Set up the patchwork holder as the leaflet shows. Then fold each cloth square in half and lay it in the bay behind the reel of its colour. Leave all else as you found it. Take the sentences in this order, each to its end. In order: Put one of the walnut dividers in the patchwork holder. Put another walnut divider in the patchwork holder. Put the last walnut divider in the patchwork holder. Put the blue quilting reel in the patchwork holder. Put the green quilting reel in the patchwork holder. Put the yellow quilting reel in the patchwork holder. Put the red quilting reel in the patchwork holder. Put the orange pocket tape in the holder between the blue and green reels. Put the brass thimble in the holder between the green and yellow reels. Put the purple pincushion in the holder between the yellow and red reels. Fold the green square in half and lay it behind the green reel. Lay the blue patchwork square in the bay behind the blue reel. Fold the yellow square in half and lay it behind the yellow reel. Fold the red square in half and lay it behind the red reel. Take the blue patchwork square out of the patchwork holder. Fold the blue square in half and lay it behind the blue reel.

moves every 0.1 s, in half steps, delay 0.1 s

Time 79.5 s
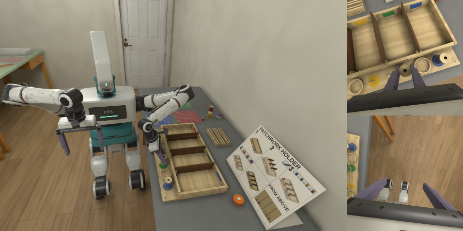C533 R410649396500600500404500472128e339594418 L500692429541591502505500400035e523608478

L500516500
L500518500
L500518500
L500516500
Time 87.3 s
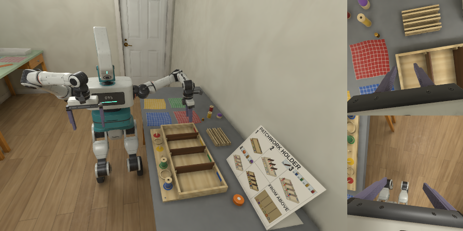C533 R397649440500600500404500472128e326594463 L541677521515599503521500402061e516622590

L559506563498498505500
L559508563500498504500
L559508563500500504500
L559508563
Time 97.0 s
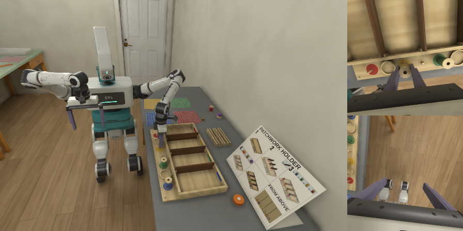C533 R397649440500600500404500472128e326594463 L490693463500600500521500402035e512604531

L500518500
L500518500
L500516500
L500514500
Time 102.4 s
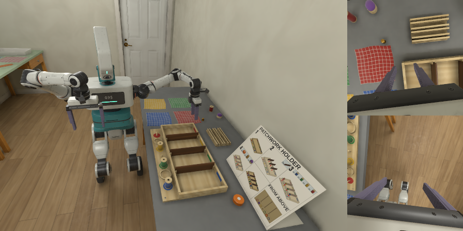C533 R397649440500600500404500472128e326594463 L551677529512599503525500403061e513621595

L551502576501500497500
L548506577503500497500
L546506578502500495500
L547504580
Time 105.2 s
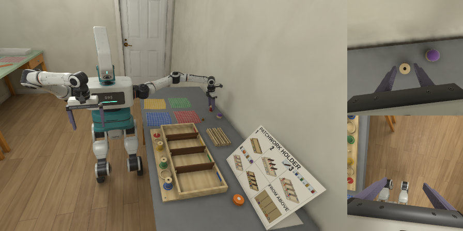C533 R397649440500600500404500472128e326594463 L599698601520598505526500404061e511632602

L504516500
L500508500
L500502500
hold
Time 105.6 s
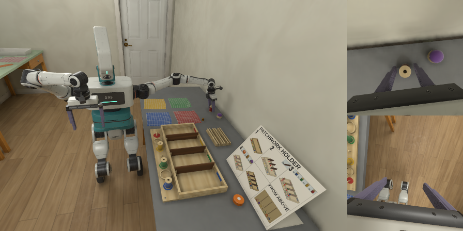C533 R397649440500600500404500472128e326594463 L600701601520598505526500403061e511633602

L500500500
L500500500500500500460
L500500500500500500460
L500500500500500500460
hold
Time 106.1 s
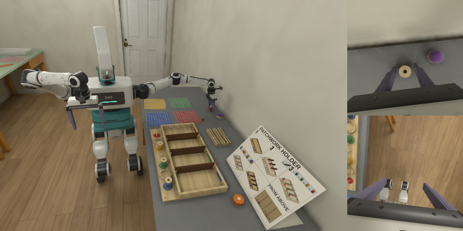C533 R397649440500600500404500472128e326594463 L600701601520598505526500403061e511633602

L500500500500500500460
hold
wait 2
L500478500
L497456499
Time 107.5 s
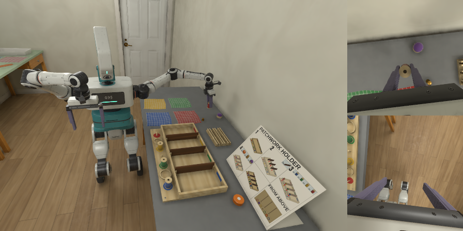C533 R397648440500600500404500472128e326594463 L589685586521598506525500403035e505625607

L449488426498502501500
L449490426
L449490426498502501500
L451488425
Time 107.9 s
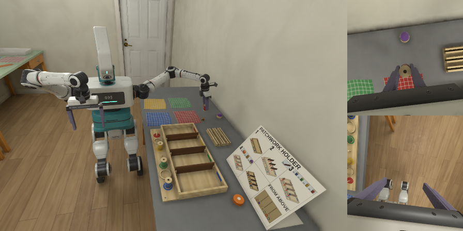C533 R397648440500600500404500472128e326594463 L578682569521598505524500403035e502622608

L452488427501502502500
L450490428
L449490426498502501500
L448490427498502501500
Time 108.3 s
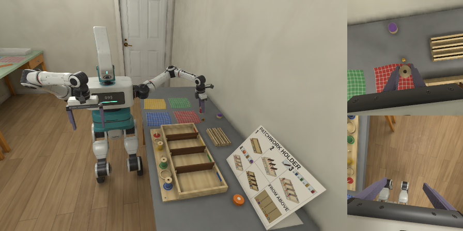C533 R397649440500600500404500472128e326594463 L567680553521598506523501403035e503620606

L441492437
L435496444
L429498449
L425500450
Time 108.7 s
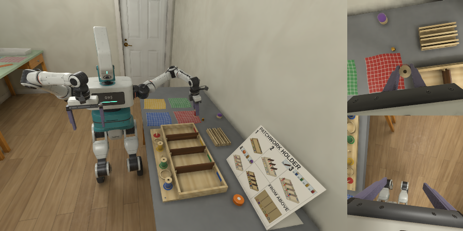C533 R397649440500600500404500472128e326594463 L554678539521598505522500403035e506619603

L424500453
L424500453
L424502453
L424502453
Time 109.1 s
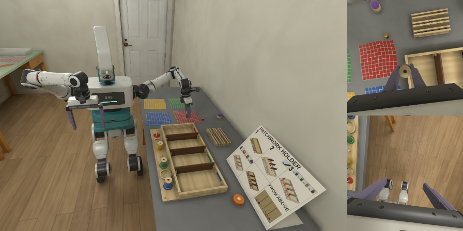C533 R397648440500600500404500472128e326594463 L535678527521598505522500403035e511620597

L424500453e531510457
L424500453e526492451
L424502453e516468447
L424502453e515466441
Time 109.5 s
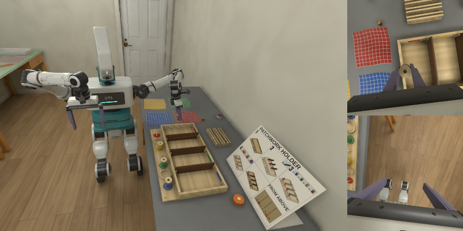C533 R397649440500600500404500472128e326595463 L520678518521598505522500403035e516620589

L425500450e510460434
L425500450e494438433
L423500451e481426432
L423500451e476434427
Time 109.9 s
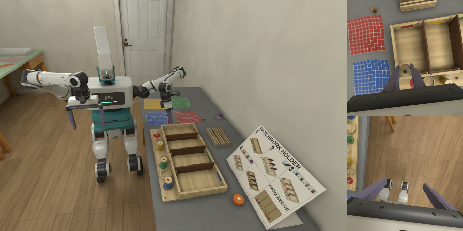C533 R397649440500600500404500472128e326594463 L503678509521598506522501403035e516609575

L429506453e474442428
L437514458e472452432
L456528469
L477540482
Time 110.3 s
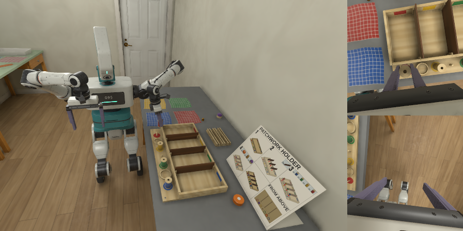C533 R397648440500600500404500472128e326594463 L487680499521598506522501403035e510595558

L491540491
L498534496498502501500
L500518500
hold
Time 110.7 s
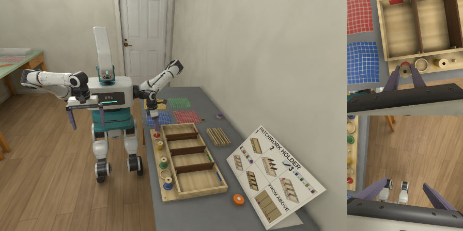C533 R397649440500600500404500472128e326594463 L484689497520598505522500402035e509594552

hold
L502500499
hold
L499502498
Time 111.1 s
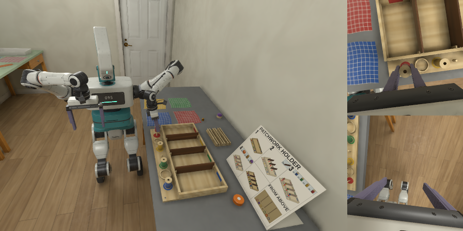C533 R397648440500600500404500472128e326594463 L484689497520598504522500402035e509594552

L497504499
L497506499
L498508501
L500508500
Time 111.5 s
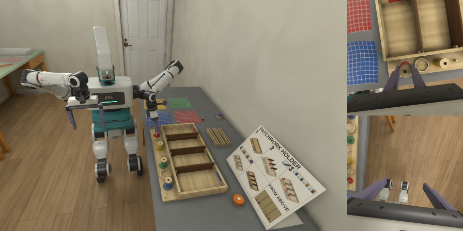C533 R397649440500600500404500472128e326594463 L484690497520598504522500402035e509594551

L500510500
L500510500
L500510500
hold
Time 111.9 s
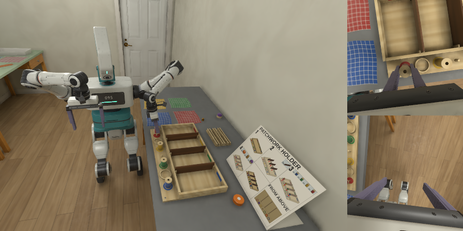C533 R397649440500600500404500472128e326594463 L484692497520598504522500402035e509594550

hold
hold
L500508500
L500516500
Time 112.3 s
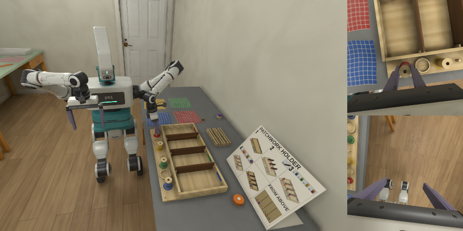C533 R397648440500600500404500472128e326594463 L484693497520598504522500402035e509594549

L500518500
L500516500
L500516500
L500516500
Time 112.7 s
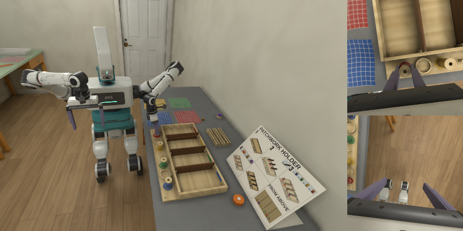C533 R397649440500600500404500472128e326594463 L484696497520598504522500402035e509595547

L500512500
L500508500
L500506500
hold
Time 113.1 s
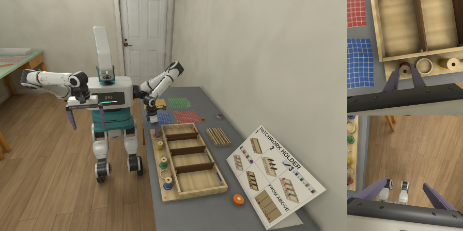C533 R396648440500600500404500472128e326594463 L484698497520598504521500402035e510595546

hold
L500504500
L500502500500500500519
hold
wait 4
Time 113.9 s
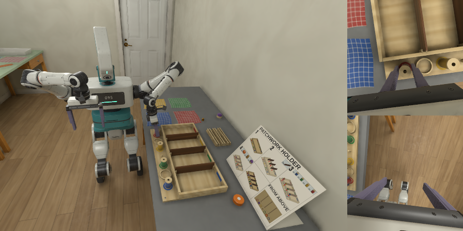C533 R397649440500600500404500472128e326595463 L484699497520598504521500402053e510595546

hold
hold
L500486500
L500470500
L500456500
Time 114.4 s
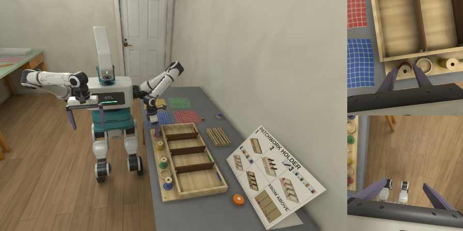C533 R397648440500600500404500472128e326594463 L484696497520598504521500402054e509595548

L500448500
L500446500
L500448500
L500460500
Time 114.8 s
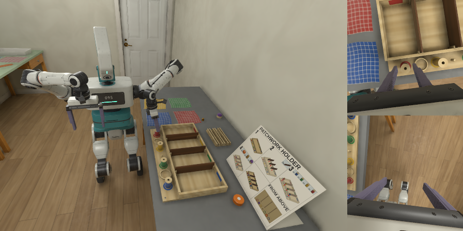C533 R397648440500600500404500472128e326594463 L484685497520598504521500402054e508593553

L500476500e501500506
L500488500
hold
hold
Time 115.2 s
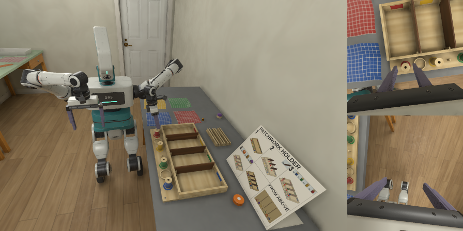C533 R397649440500600500404500472128e326594463 L484680497520598504521500402054e508593555

hold
B503500500
B510500500
B520500499
L501502497 B531500499
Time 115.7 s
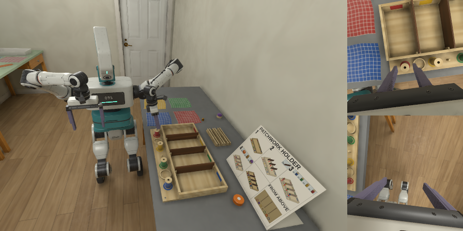C533 R397648439500600500404500472128e327594461 L484680496520598504521500402054e509593553

B541500499
B549500499
B555500498
B560500498
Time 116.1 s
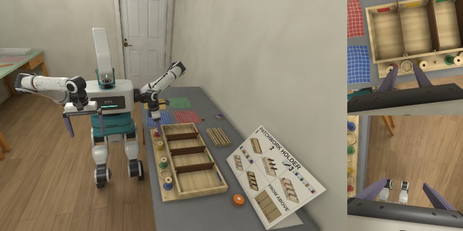C533 R402648419500600500404500472128e333594439 L490680476520598504521500402054e515593530

B564500498
B566500498
B566500498
B564500499
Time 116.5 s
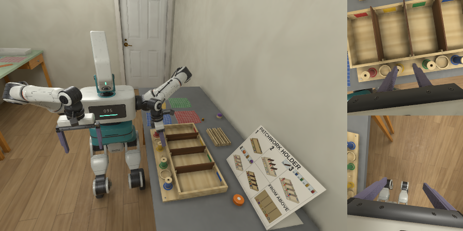C533 R409649391500600500404500473128e340594411 L497681447520598504520500402054e523593502

B560500499
B555500498
B549500498
B542500499
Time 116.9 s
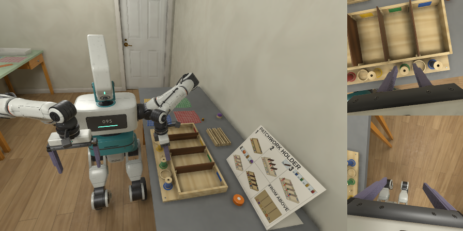C533 R415649369500600500404500473128e345594393 L503681425520598504520500402054e528593482

B533500499
B523500499
B512500500
hold
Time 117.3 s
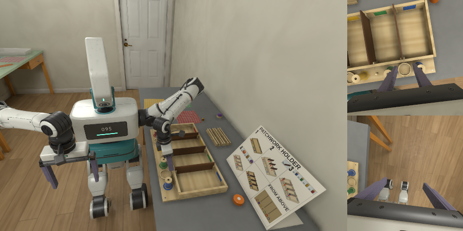C533 R419649353500600500403500474128e349594377 L507681409520598504520500402054e533593466

hold
hold
hold
hold
